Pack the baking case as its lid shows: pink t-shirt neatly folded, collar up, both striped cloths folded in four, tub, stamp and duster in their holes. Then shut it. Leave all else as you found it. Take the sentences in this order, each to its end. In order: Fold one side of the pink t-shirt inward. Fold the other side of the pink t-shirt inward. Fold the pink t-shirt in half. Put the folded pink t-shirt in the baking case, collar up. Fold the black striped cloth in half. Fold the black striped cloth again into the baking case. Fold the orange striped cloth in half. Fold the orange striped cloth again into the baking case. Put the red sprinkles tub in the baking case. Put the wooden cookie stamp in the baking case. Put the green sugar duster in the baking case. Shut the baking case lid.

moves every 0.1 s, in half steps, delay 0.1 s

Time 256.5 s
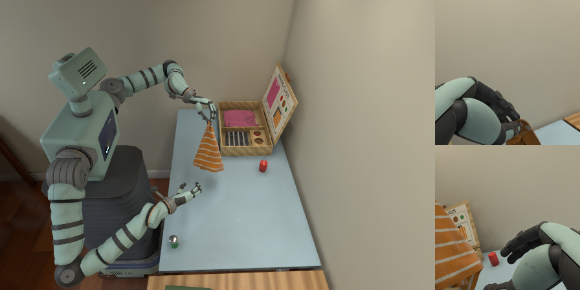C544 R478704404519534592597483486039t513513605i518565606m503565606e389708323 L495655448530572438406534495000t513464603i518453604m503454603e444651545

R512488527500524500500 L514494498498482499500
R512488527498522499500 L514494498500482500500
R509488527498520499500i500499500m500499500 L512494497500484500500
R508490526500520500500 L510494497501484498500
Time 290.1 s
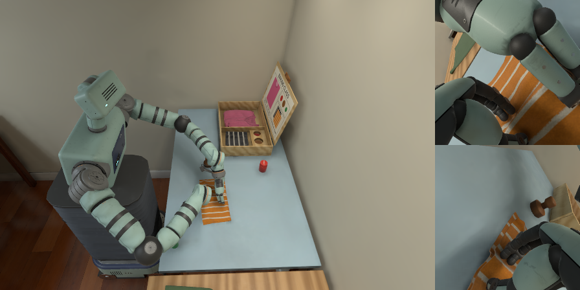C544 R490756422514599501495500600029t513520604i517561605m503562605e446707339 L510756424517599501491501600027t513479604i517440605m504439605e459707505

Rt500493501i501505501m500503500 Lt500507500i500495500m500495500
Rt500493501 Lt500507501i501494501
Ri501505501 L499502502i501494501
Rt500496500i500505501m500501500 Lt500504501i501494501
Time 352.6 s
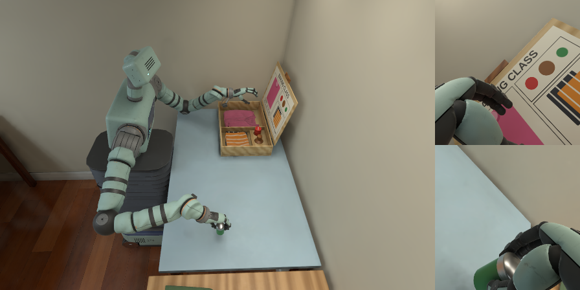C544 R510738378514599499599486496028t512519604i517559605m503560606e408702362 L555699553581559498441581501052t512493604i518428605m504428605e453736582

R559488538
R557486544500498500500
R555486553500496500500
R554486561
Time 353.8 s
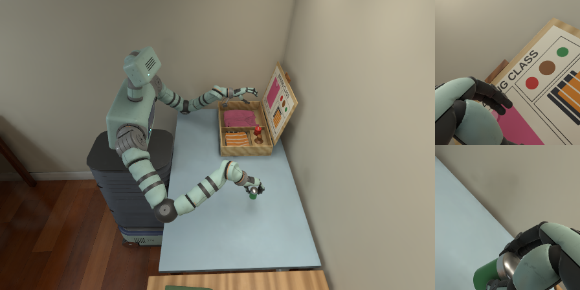C544 R547731419514599500599486502028t512519604i517559605m503560606e457710380 L555699553581559498441581501052t512493604i518428605m504428605e453736582

R505494516
hold
hold
hold
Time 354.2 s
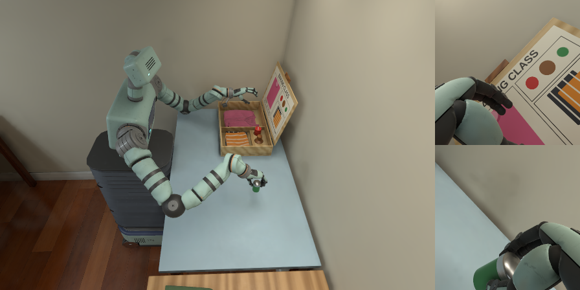C544 R550730426515599500599485503028t512519604i517559605m503560606e461711384 L555699553581559498441581501052t512493604i518428605m504428605e453736582

hold
hold
R498498499
hold
hold
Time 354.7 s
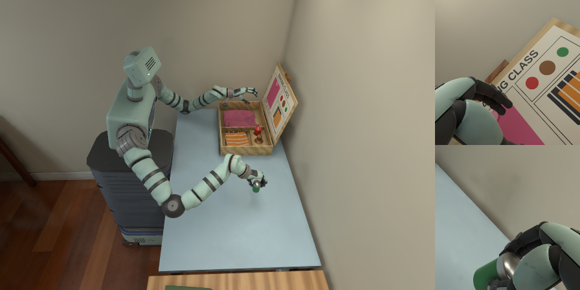C544 R550731425515599500599485503028t512519604i517559605m503560606e461711384 L555699553581559498441581501052t512493604i518428605m504428605e453736582

R497496500
hold
R504492521
R517488553500498500500
R527486576500494500500
R527482586500492500500
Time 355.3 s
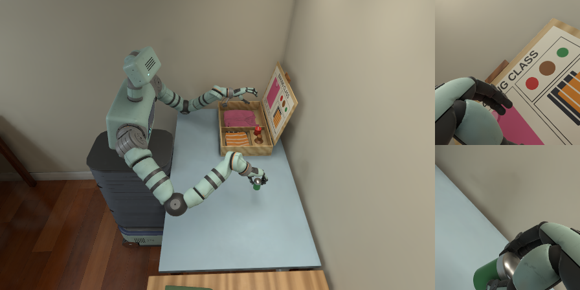C544 R552730431515599501599485503028t512519604i517559605m503560606e465711388 L554699553581559498441581501052t512493604i518428605m504428605e453736582

R523480588500492500500
R519480590500492500500
R518480592501492498500
R519480590501492498500
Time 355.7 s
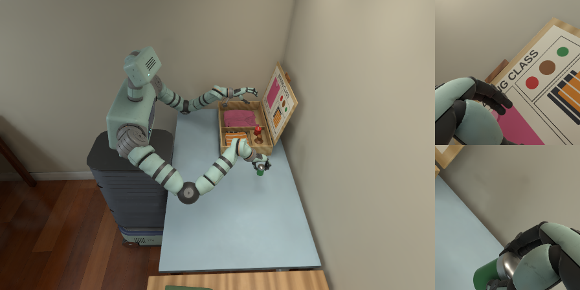C544 R558727450514599501599486509028t512519604i517559605m503560606e475710401 L555699553581559498441581501052t512493604i518428605m504428605e453736582

R517480589501492498500
R514482587501492498500
R512484583498492499500
R510486579500492500500
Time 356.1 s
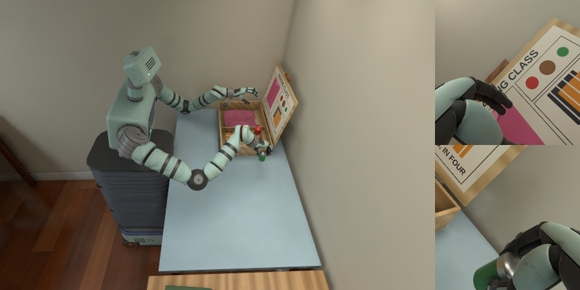C544 R562723470514599502598486515028t512519604i517559605m503560606e483707415 L555699553581559498441581501052t512493604i518428605m504428605e453736582

R511490571501492498500
R510494566501494498500
R508496562501496498500
R508498559501496498500
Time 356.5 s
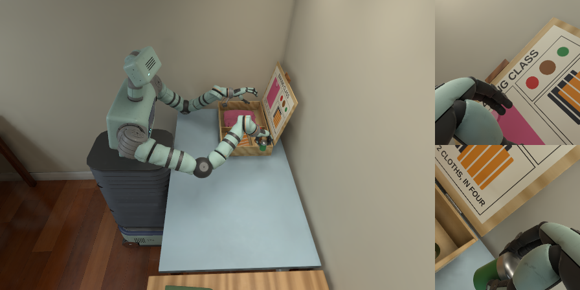C544 R565722487514599503597486520028t512519604i517559605m503560606e487703429 L555699553581559498441581501052t512493604i518428605m504428605e453736582

R506500558
R504500554500498500500
R503502545
R502504537501498498500
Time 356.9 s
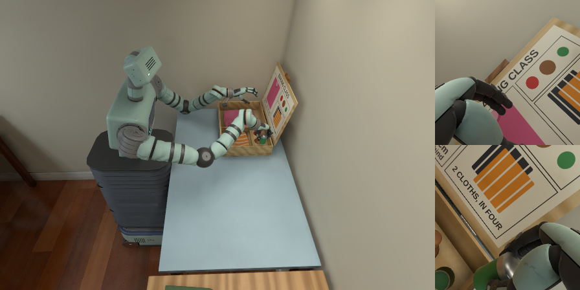C544 R567723500514599503596486523028t512519604i517559605m503560606e489700440 L555699553581559498441581501052t512493604i518428605m504428605e453736582

R502504524
R501504511500498500500
R499508504
R500514500
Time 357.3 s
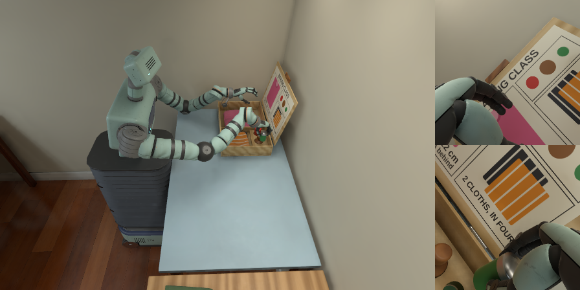C544 R568725506514599503596486524028t512519604i517559605m503560606e488698446 L555699553581559498441581501052t512493604i518428605m504428605e453736582

R498518499501500498500
R498522499t500513497i500493499m500494498
R498526499
R497530498
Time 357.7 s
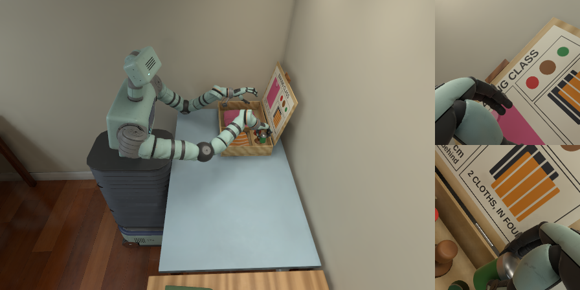C544 R569729507514599504596485524028t512519604i517559605m503560605e488700447 L555699553581559498441581501052t512493604i518428605m504428605e453736582

R497530498
R497530498
R497524498
hold
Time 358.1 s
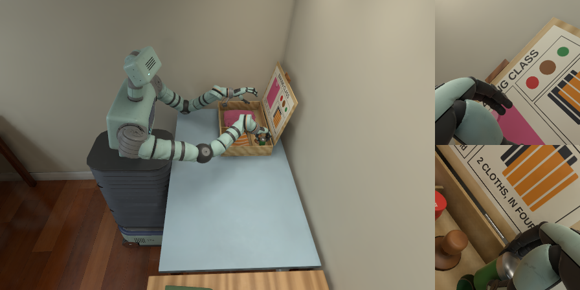C544 R569737507514599504596485524028t512519604i518559605m503560605e487703447 L555699553581559498441581501052t512493604i518428605m504428605e453736582

hold
hold
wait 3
R495494496
hold
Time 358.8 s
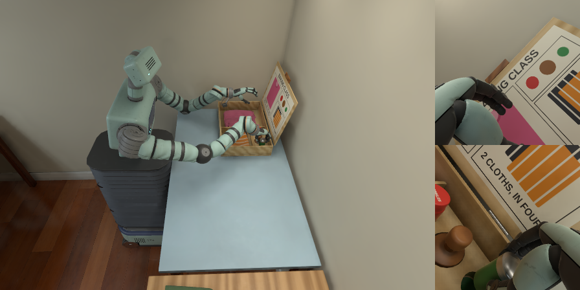C544 R569739507514599504596485524028t512519604i518559605m503560605e486703447 L555699553581559498441581501052t512493604i518428605m504428605e453736582

R497496498
hold
hold
R497500498
R496502499
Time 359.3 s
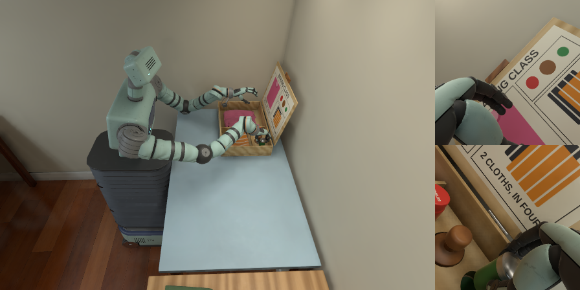C544 R569739507514599504596485524028t512519604i518559605m503560605e486704447 L555699553581559498441581501052t512493604i518428605m504428605e453736582

R494504501
R496506499
R496508499
R496508502
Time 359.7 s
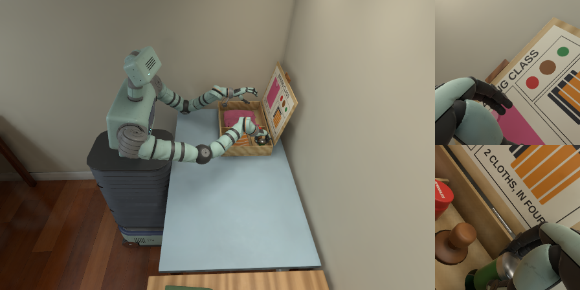C544 R568741507514599504596485524028t512519604i518559605m503560605e486704447 L555699553581559498441581501052t512493604i518428605m504428605e453736582

R497506500
R496504499
hold
hold
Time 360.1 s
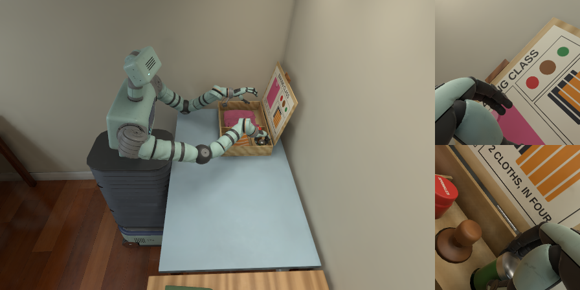C544 R568743508514599504596485524028t512519604i518559605m503560605e486705448 L555699553581559498441581501052t512493604i518428605m504428605e453736582

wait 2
R497498498
R497500498
R497502498
R497502498
R497504498
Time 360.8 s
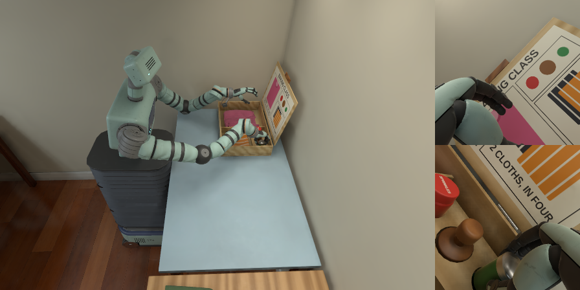C544 R568743507514599504596485524028t512519604i518559605m503560605e485705448 L555699553581559498441581501052t512493604i518428605m504428605e453736582

R497506498
R497506498
R497504498
R497504498
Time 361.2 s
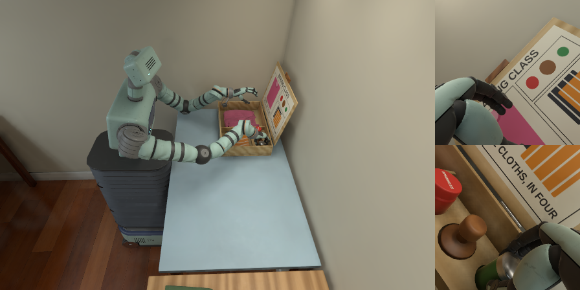C544 R568745507514599504596485524028t512519604i518559605m503560605e485706448 L555699553581559498441581501052t512493604i518428605m504428605e453736582

R496506499
R496504499
R497500498
hold
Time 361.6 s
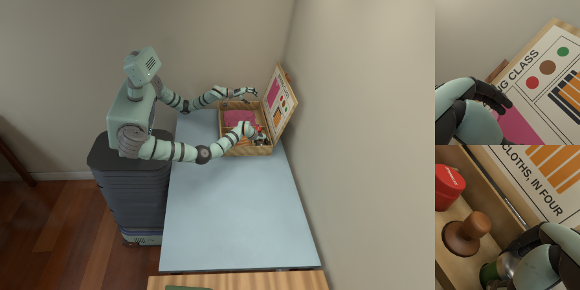C544 R568747508514599504596485524028t512519604i518559605m503560605e485707449 L555699553581559498441581501052t512493604i518428605m504428605e453736582

hold
Rt500506499i500496499m501497499
R497500498t500499500i500499500m500499500
Ri500501500m500501500
Rt500498500i500502500m500502500
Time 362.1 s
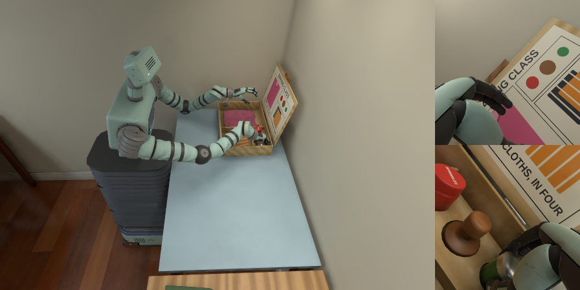C544 R568747508514599504596485524029t512518604i518559605m503560605e485707449 L555699553581559498441581501052t512493604i518428605m504428605e453736582

Rt500498500i500503500m500502500
Rt500497500i500503500m500503500
Rt500494500i500506500m500506500
Rt501495500m500505500
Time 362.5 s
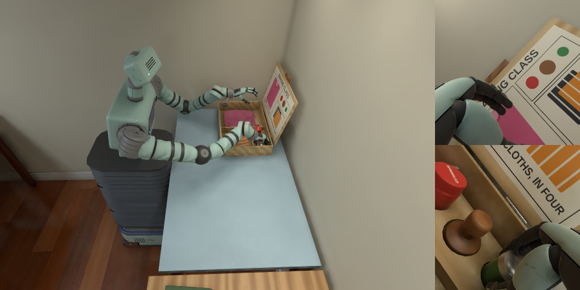C544 R568748507514599504596485524034t512516604i518562606m503563606e485707449 L555699553581559498441581501052t512493604i518428605m504428605e453736582

Rt501497500
hold
hold
hold
R498490499
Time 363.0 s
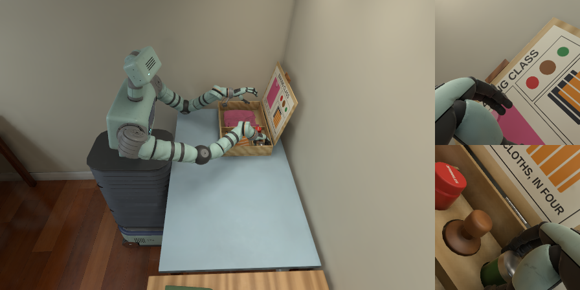C544 R568748507514599504596485524043t513512604i518567605m503567606e485707449 L555699553581559498441581501052t512493604i518428605m504428605e453736582

R498486499
R498482499
R498480499
R497476498
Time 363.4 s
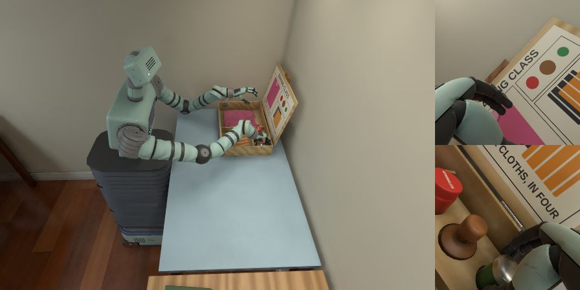C544 R569745508514599504596485524043t513512604i518567605m503568606e485706449 L555699553581559498441581501052t512493604i518428605m504428605e453736582

R497472498
R497466498
R497460498
R494456498e509480494
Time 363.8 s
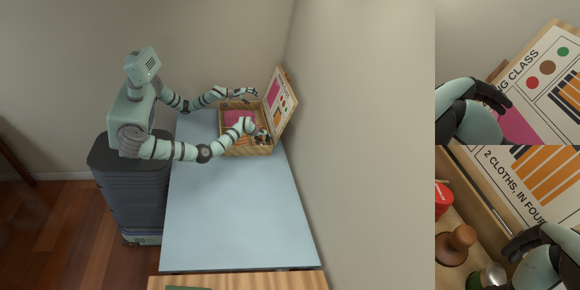C544 R569739508514599504596485524043t513512604i518567605m503568606e486704448 L555699553581559498441581501052t512493604i518428605m504428605e453736582

R492452497
R490452490501494498500
R487454485504488495500t500499500i500501500
R480458470507484490500
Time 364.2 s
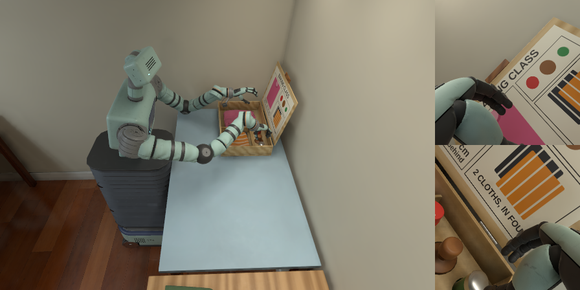C544 R567729507515599505595484527043t513512604i518567605m503568606e488701445 L555699553581559498441581501052t512493604i518428605m504428605e453736582

R472460451509480489500m501501500
R466464439509478489500
R462466431509478489500t500499500i500501500
R461470430509478489500
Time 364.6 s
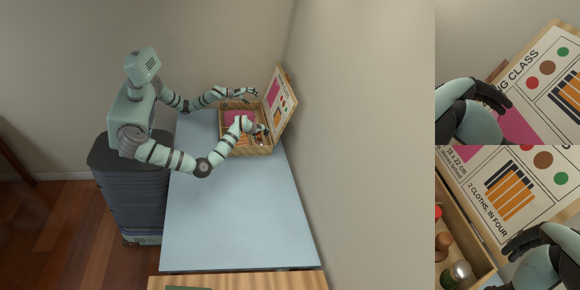C544 R562721496522597514588474540044t513511604i518568605m504568606e486706429 L555699553581559498441581501052t512493604i518428605m504428605e453736583

R464474432509476489500
R465476433509476489500
R464478435510476487500t500499500m500501500
R464480435510476487500
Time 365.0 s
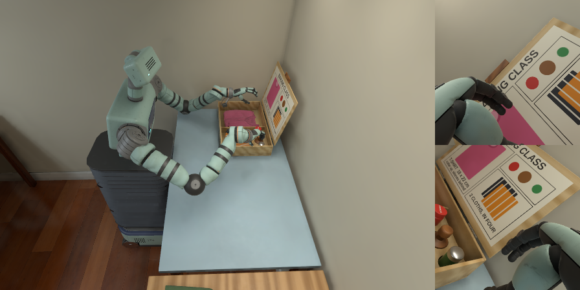C544 R554716482528593524577463552045t513510604i518569605m504568606e480710409 L555699553581559498441581501052t512493604i518428605m504428605e453736583

R464482432509476489500i500501500
R464484435510476490500
R466484436510478490500
R467486437509480489500
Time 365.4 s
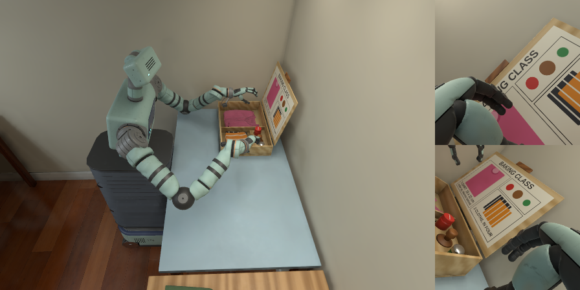C544 R547712468531588536563453562047t512510604i518569605m504569606e470711393 L555699553581559498441581501052t512493604i518428605m504428605e453736583

R468488440507480490500t500499500
R470490444506482492500
R472494448506484492500
R475494453506484492500
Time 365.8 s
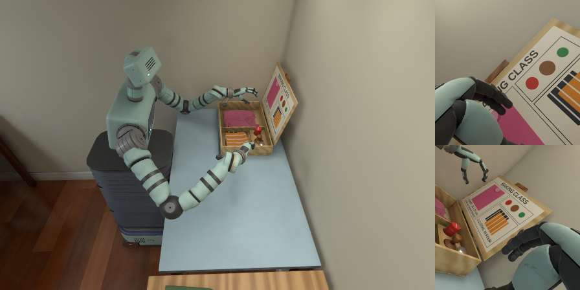C544 R540710455531584545550445567047t512509604i518569605m504569606e460711383 L555699553581559498441581501052t512493604i518428605m504428605e453736583

R479494461505488494500
R487496477502494497500
hold
hold
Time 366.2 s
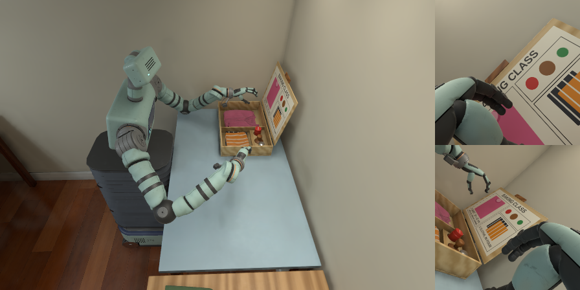C544 R537709448531581550543441569048t512509604i518569605m504569606e454713379 L555699553581559498441581501052t512493604i518428605m504428605e453736583

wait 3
R498498503
hold
R498498503
R499498502
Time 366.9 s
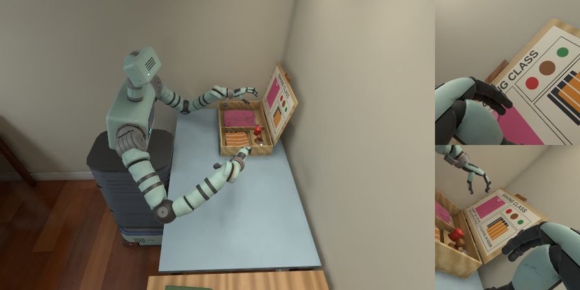C544 R537710448531581549543442569048t512509604i518569605m504569606e454713379 L555699553581559498441581501052t512493604i518428605m504428605e453736582

hold
R497496500 L497496500
R496484502e502490504 L497484500e500492490
R496466502501500498500e499470504 L494464501e495478476
R494450501e497454508 L494450501500500497500e493464470
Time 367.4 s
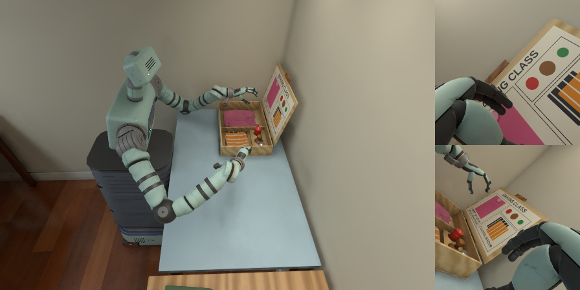C544 R537709449531581549543442569048t512509604i518569605m504569606e454712380 L555698553581559498441581501052t512493604i518428605m504428605e453736582

R494444501e498448509 L494446501e494458468
R497448500e501450511 L497448500e496456472
R500458500e500456513 L500458500e495456476
R502464501e500460513 L502464501e493458480
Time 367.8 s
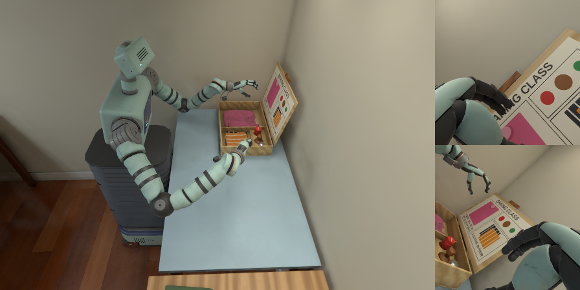C544 R536697448532581550542441569048t512509604i518569605m504569606e453701381 L554686553582558497442582501052t512493604i518428605m504428605e452727575

R500472503e497466513 L502474501500500503500e489462479
R499488502499500502500e497480513 Le489476481
L499500502
L499502502
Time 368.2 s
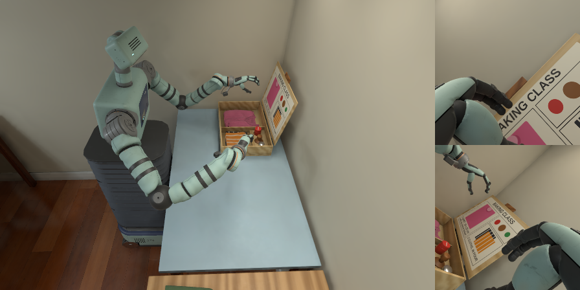C544 R537692449531581550542441569048t512509604i518569605m504569606e452694383 L554681553581559498441581501052t512493604i518428605m504428605e449719571

hold
hold
L504482501499500502500
L513472500499498504500i500499500
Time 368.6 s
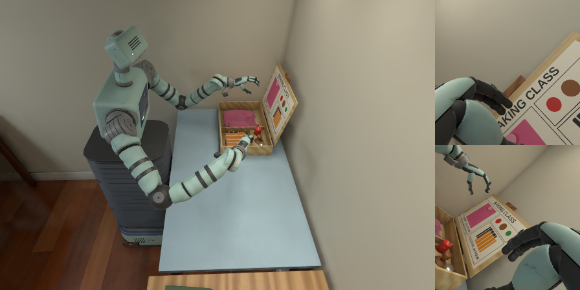C544 R537693449531581550543442569048t512509604i518569605m504569606e452694383 L555682553581559498441581501052t512493604i518428605m504428605e449719571

R497496500 L520468500500498507500
L526466499501498508500t501501500m500499500
L530464500501496508500
L534462501500496510500i500499500
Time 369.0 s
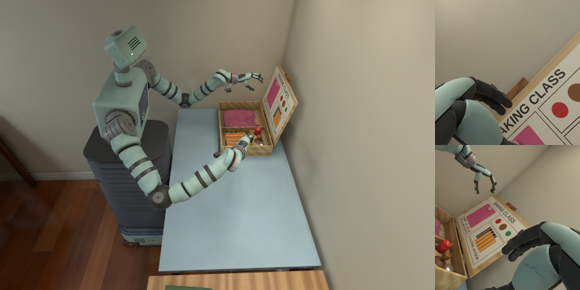C544 R537692448531581550543442569048t512509604i518569605m504569606e452694383 L560676553578563499437578501053t512493604i518428605m504428605e457714570

L536462500500496510500t500501500
L537464501500496510500m500499500
L540468500500496510500
L542472502501496511500t500501500i500499500
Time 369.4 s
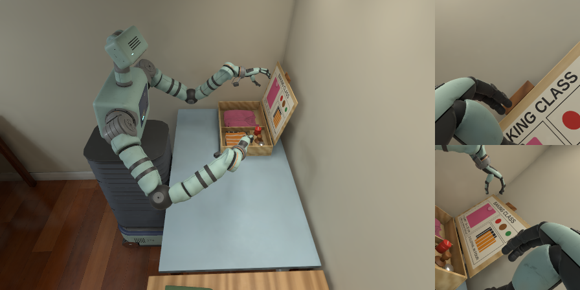C544 R537692448531581550543442569048t512509604i518569605m504569606e452694383 L568669553572569501431572498054t513494604i518427605m504427605e466704567

L543476503500496513500m500499501
L544478501499496512500
L543480500500498510500
L542484502501500508500
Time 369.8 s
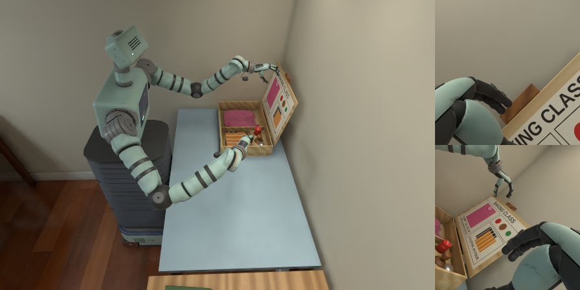C544 R537692448531581550543442569048t512509604i518569605m504569606e452694383 L578665553565576502425566496056t513495604i518426605m504426605e475691564

L540486503501500508500
L536488502498500509500
L530490503500500507500
L525492504501500506500
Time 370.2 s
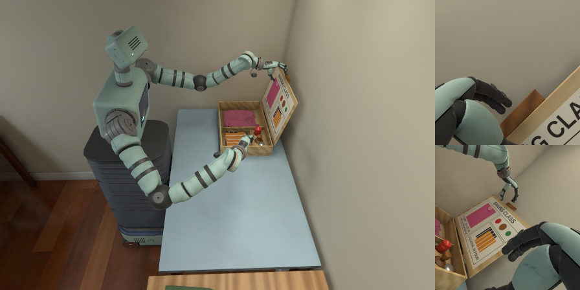C544 R537692448531581550543442569048t512509604i518569605m504569606e452694383 L588662553560580502420560496056t513495604i518426605m504426606e480678562

L512494504
L500496503
hold
hold
L499498502
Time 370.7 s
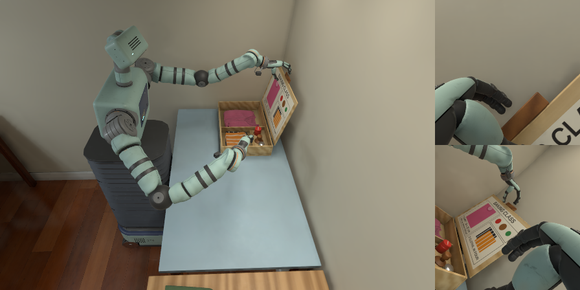C544 R537692448531581550543441569048t512509604i518569605m504569606e452694383 L592662553557582503418557496056t513495604i518426605m504426606e482672561

L503500500
L506500499i500501500m500501500
L504502501
L504502501t500499500m500500499
